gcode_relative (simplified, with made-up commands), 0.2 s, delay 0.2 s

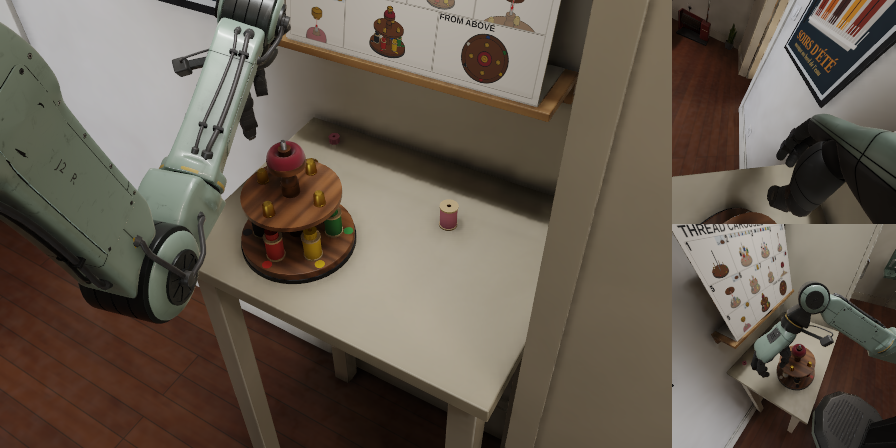R 493 323 177, -1 -1 -100, 40 92 -2, 41, tips 20 26 148, 31 86 150, 8 86 150, -13 49 79. Camera 41 -454 800, 44 56 -70, 74 -67 -8

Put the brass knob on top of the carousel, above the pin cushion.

G91 G1 X32.8 Y-3.8 Z-29.5 A0.2 B0.0 C-1.9 S42.3
